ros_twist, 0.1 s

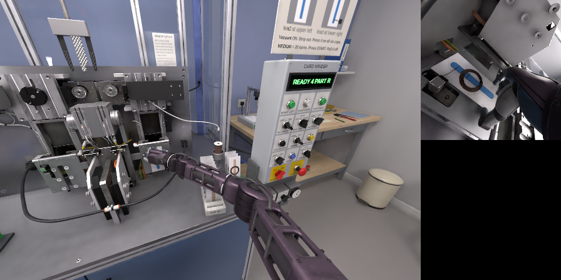R 764 0 162, 100 1 1, -1 100 1, 36, tips 13 6 94, 12 73 95, 5 36 62, -9 34 55, -18 33 50. Base. Head -20 26. Camera 138 -33 497, 85 -31 -44, -34 -94 0

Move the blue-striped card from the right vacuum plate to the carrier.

twist: {linear: {x: 0.000, y: 0.000, z: 0.000}, angular: {x: 0.00, y: 0.00, z: 0.00}}
gripper: {position: 0.020}
thumb: {thumb_x: 0.000, thumb_y: 0.030, thumb_z: 0.000}
index: {index_x: 0.010, index_y: -0.030, index_z: -0.010}
middle: {middle_x: 0.000, middle_y: 0.000, middle_z: -0.021}
ring: {ring_x: 0.000, ring_y: -0.001, ring_z: -0.017}
little: {little_x: 0.008, little_y: 0.000, little_z: -0.021}
cmd_vel: {linear: {x: 0.000, y: 0.000}, angular: {z: 0.00}}
head: {pan: 0.00, tilt: 0.00}
